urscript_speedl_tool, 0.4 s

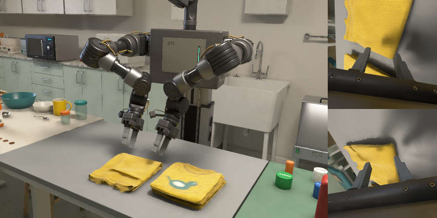R -135 485 1186, -17 84 -52, 42 53 74, 52. L -7 484 1112, -35 84 -41, 42 54 73, 52. Base. Camera 1318, 1 27 96, 100 -3 0

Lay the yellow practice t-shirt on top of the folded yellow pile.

speedl(in_tool([0.006, 0.044, 0.055, 0.27, -0.01, -0.02]), a=5) # right
rq_move(134) # right
speedl(in_tool([-0.004, 0.046, 0.054, 0.26, 0.01, 0.03]), a=5) # left
rq_move(133) # left
set_base([0.000, 0.000, 0.000])
